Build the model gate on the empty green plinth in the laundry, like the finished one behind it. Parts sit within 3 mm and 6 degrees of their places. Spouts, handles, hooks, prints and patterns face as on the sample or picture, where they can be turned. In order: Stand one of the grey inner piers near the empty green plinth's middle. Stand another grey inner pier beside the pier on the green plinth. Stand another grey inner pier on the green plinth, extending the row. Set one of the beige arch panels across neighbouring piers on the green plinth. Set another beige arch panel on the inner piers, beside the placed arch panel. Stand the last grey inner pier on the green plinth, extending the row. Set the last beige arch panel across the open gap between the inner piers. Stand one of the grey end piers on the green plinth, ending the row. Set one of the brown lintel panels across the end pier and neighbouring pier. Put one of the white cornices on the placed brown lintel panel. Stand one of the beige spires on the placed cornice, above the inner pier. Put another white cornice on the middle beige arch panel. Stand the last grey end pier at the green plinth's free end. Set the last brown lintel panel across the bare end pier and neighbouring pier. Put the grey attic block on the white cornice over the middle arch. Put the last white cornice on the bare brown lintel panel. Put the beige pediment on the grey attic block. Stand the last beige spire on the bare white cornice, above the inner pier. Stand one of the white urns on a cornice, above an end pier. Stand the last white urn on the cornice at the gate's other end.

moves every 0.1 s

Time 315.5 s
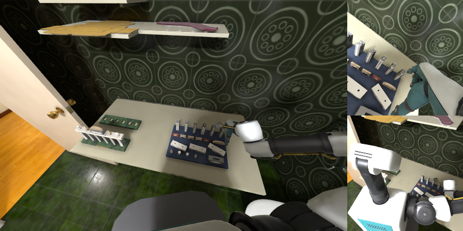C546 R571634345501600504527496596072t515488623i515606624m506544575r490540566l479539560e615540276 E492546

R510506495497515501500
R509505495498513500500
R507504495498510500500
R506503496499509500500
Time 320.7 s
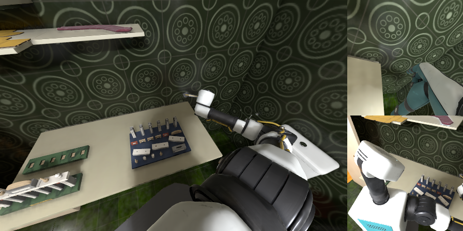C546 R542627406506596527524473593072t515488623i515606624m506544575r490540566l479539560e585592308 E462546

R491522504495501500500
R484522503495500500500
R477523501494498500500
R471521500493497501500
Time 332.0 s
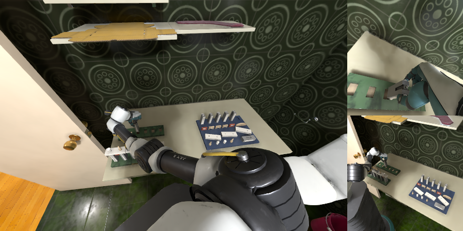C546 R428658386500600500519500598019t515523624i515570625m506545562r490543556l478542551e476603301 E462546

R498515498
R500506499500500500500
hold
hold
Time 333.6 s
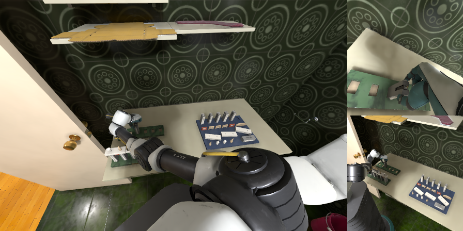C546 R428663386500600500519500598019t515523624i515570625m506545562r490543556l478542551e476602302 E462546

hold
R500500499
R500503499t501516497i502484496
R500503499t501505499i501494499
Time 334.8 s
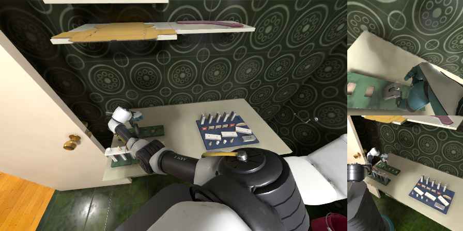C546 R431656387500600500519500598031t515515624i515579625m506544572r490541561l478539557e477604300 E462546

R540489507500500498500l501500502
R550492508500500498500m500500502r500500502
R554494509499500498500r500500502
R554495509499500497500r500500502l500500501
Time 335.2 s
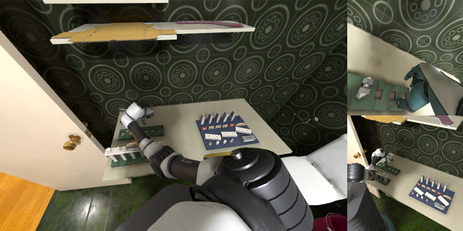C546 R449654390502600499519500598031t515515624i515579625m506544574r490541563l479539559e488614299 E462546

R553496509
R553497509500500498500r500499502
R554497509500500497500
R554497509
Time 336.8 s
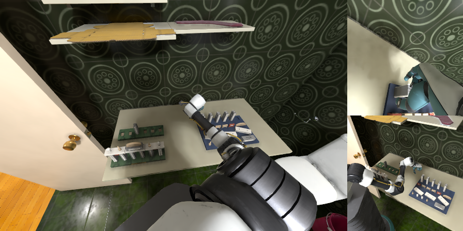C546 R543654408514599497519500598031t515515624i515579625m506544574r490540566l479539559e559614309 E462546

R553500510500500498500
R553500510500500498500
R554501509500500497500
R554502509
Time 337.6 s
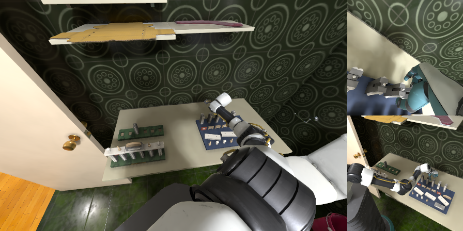C546 R586658416519598496520500598031t515515624i515579625m506544574r490540566l479539559e575598313 E462546

R513514501500500499500
R503516499
R499514499
R498508499
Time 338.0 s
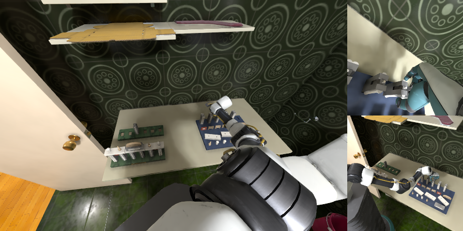C546 R588665416520598496519500598031t515515624i515579625m506544574r490540566l479539559e571601314 E462546

hold
hold
R500497498
Rt500505500i500495500
R499498498
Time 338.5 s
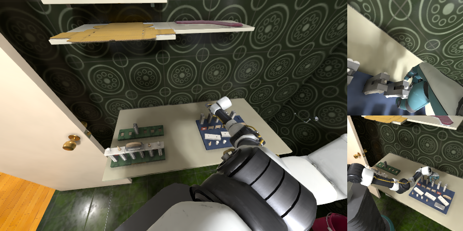C546 R588665416520598496519500598030t515516624i515578625m506544574r490540566l479539559e570602314 E462546

R499500498500501500500t500505500i500495500
Rt500504500i500495500
Rt500504500i500495500
Rt500504500i500495500
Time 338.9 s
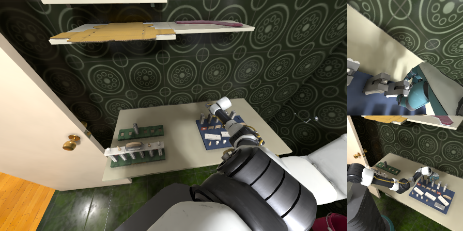C546 R588666416520598496520500598022t515521624i515572625m506544574r490540566l479539559e570602314 E462546

Rt500499500i500499500
Rt501507498i501492498m500500499r500500499l500500499
R499498499t501516496i502484496m500500497r500500497l500500497
Rt502522494i503479494l501500497
R499497499m500500497r500500497
R499493498m500500497r500500497l501501498
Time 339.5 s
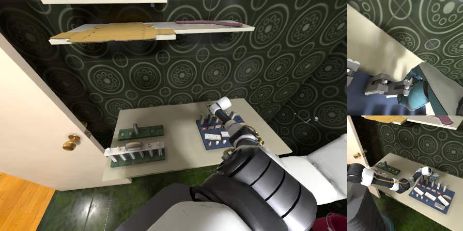C546 R588666416520598496520500598018t515524624i515570625m506544571r490540563l479539557e569602315 E462546

R499487498m500500497r500500497l501501498
R500480499m500500497r500500497l500500498
R499473499m500500497r500500497l500500498
R499460498
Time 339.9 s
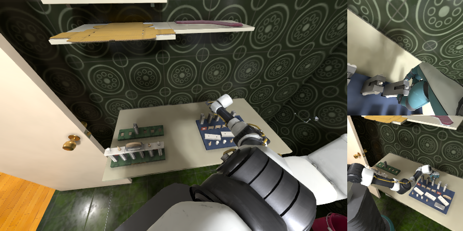C546 R588660416520598496520500598018t515524624i516570625m506544567r491540559l479540554e574599313 E462546

R498448498m500500497r500501498l500501498
R493443497
R483445495
R468456492m500501498r499501499l500501499
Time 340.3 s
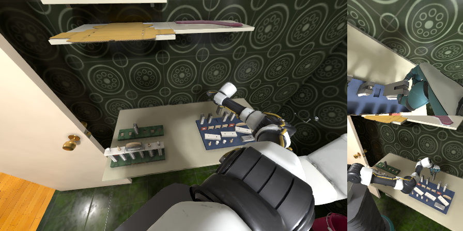C546 R584639416520598496520500598018t515524624i516570625m506544564r491541557l479541552e586582313 E462546

R456469490
R448485488
R444497488r500501499
R443505488
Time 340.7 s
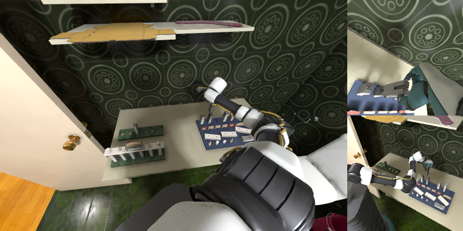C546 R568631412520598496520500598019t515524624i516570625m506545562r490542557l478542551e583587314 E462546

R443507488
R443507488
R443507489
R444507489
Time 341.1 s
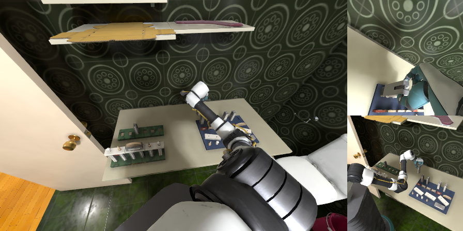C546 R541635407520598496520500598019t515524624i516570625m506545562r490542556l478542551e561608314 E462546

R445508488
R445508488
R445508488
R444507488
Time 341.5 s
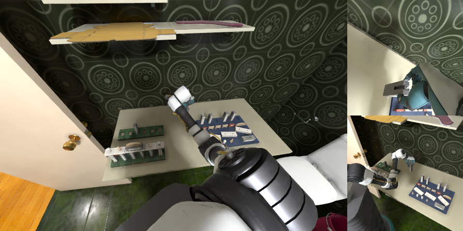C546 R518639403520598496520500598019t515524624i516570625m506545562r490542556l478542551e536618312 E462546

R445507488
R445507488
R445507488
R444507488
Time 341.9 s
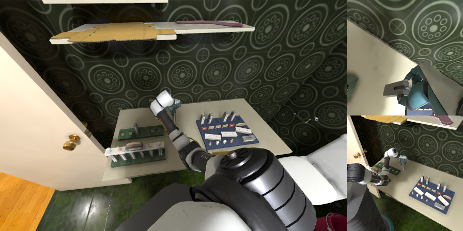C546 R495643398520598496520500598019t515524624i516570625m506545562r490542556l478542551e514620308 E462546

R445507488
R446507488
R446507488
R445507488
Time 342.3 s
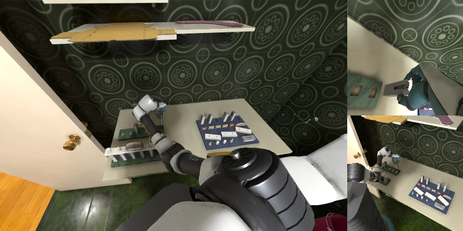C546 R472647394520598496520500598019t515524624i516570625m506545562r490542556l478542551e496616304 E462546

R445508488
R447510488
R450513489
R460518490
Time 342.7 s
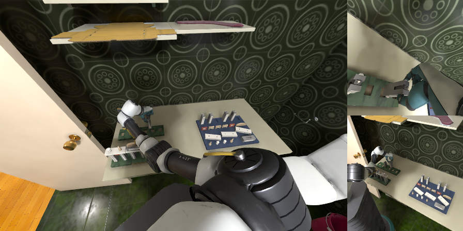C546 R450652390520598496520500598019t515524624i516570625m506545562r490542556l478542551e482607302 E462546

R471520493
R484519495
R493514497
R499508498
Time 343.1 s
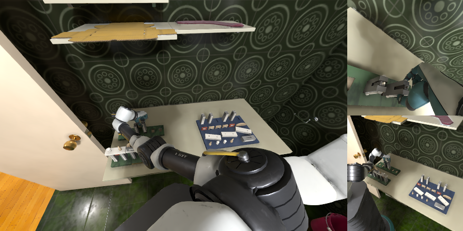C546 R442660388520598496520500598019t515524624i516570625m506545562r490542556l478542551e478602304 E462546

R500501499
hold
hold
hold
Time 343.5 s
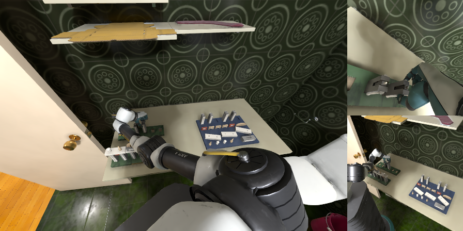C546 R442661388520598496520500598019t515524624i516570625m506545562r490542556l478542551e478602304 E462546

R500499499
R501500499501499500500
R501500499
R500501498
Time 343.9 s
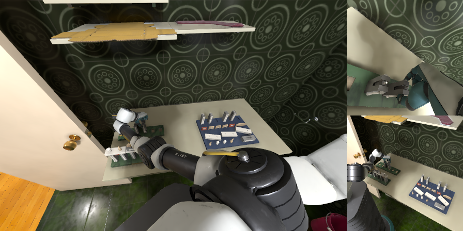C546 R442662388520598497519499598019t515524624i516570625m506545562r490542556l478542551e478603304 E462546

R500502498
hold
hold
hold
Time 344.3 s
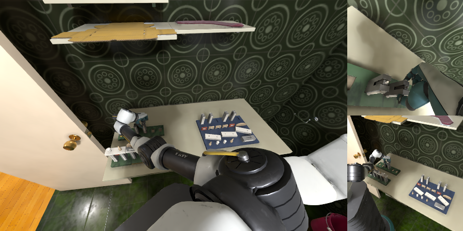C546 R442663388520598497519499598019t515524624i516570625m506545562r490542556l478542551e478603304 E462546

R500500499
R500503499t502515496i502485496r500501500
R500503499t500505499i500495499
Rt500499500i500501500r500499500
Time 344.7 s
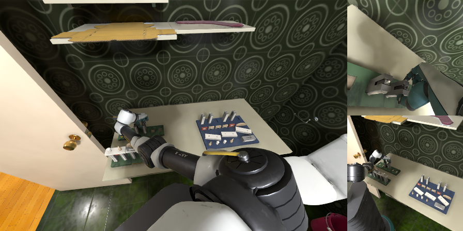C546 R442665388520598497519499598020t516523624i515570625m506545562r490543556l478542551e478602304 E462546

R500497499t500497500i500503500r500499500
R500494498t500495500i500505500
R500488498t500494500i500506500m500499505r500500503l501498502
R501482498t500495500i500505500m500499506r500499504l501497503
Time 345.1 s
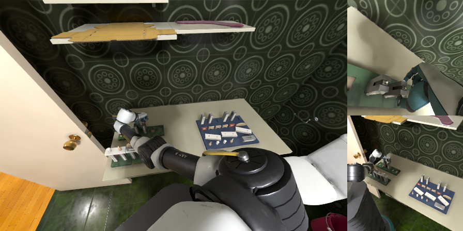C546 R442662388520598497519499598028t515517624i515576625m506544565r490542558l479540552e478602304 E462546

R505480499500499500500m500500506r500499507l500498505
R512481501500498500500m500500506l500499504
R528485504499496501500m500500505r500500504
R542488507499494502500m500499504l500500502
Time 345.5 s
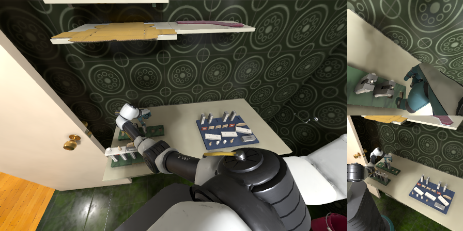C546 R450655390519598497515500599031t515515624i515578625m506544573r490541564l479539557e483608302 E462546

R553492509500492502500m500500502r500500502
R556494510500492502500i500501500l501500502
R556495510500492502500l501500502
R556495510500491502500
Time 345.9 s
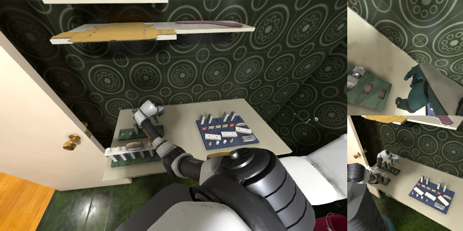C546 R473653394516599499503501600031t515515624i515579625m506544574r490541566l479539559e499619301 E462546

R556496510500491502500
R556497510499492503500
R557498510499492503500
R557498510500492503500
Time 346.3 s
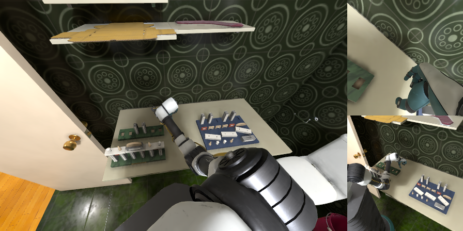C546 R496653399512599500491501600031t515515624i515579625m506544574r490541566l479539560e523624304 E462546

R556498509500492502500
R556499509499492502500
R556499510499492503500
R556499510500492503500
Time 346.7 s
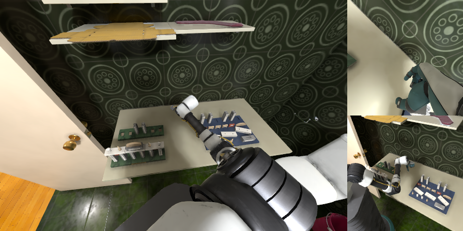C546 R520654404508600500479502598031t515515624i515579625m506544574r490541566l479539560e552618307 E462546

R556499510500492503500
R555500510500491503500
R556500510499491503500
R556501510499492503500
